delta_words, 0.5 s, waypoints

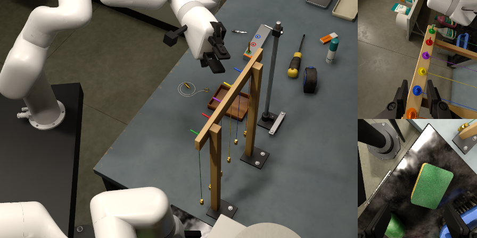R -98 1122 427, 4 100 5, 99 -4 14, 89. L 38 882 800, 35 -4 -94, -27 95 -14, 34. Camera 2092, -5 81 58, 100 6 0

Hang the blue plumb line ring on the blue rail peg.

R right 0 tipaway 0 L left 69 down 20 away 43 tipaway 0 open 55
